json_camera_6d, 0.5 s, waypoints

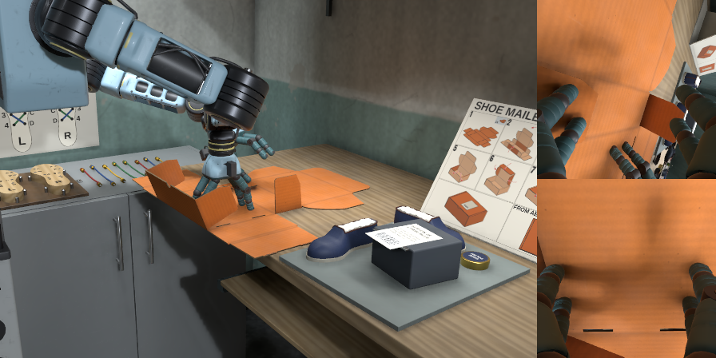R -108 69 1387, -1 95 30, 82 -17 55, 112, tips 19 -65 131, 19 66 131, -19 66 131, -19 -66 132. L -36 -32 1542, 68 72 -15, 57 -64 -51, 90, tips 19 53 131, 19 -53 131, -19 -50 132, -19 53 131. Base. Camera 1376, 1 -95 -31
{"right": {"position": [-0.108, 0.069, 1.387], "rotation": [-0.575, -0.255, 0.777, 0.818, -0.167, 0.551], "gripper": 0.112, "thumb": [0.019, -0.065, 0.131], "index": [0.019, 0.066, 0.131], "middle": [-0.019, 0.066, 0.131], "ring": [-0.019, -0.066, 0.132]}, "left": {"position": [-0.036, -0.032, 1.542], "rotation": [0.467, -0.261, 0.845, 0.567, -0.644, -0.513], "gripper": 0.090, "thumb": [0.019, 0.053, 0.131], "index": [0.019, -0.053, 0.131], "middle": [-0.019, -0.050, 0.132], "ring": [-0.019, 0.053, 0.131]}, "base": [0.000, 0.000, 0.000]}

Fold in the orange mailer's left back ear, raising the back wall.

{"right": {"position": [-0.129, 0.081, 1.370], "rotation": [-0.574, -0.254, 0.778, 0.819, -0.170, 0.548], "gripper": 0.111, "thumb": [0.019, -0.063, 0.132], "index": [0.019, 0.065, 0.132], "middle": [-0.019, 0.064, 0.132], "ring": [-0.019, -0.059, 0.133]}, "left": {"position": [-0.057, -0.022, 1.523], "rotation": [0.464, -0.263, 0.846, 0.564, -0.649, -0.511], "gripper": 0.091, "thumb": [0.019, 0.054, 0.131], "index": [0.019, -0.053, 0.131], "middle": [-0.019, -0.061, 0.129], "ring": [-0.019, 0.054, 0.131]}, "base": [0.026, 0.002, 0.003]}
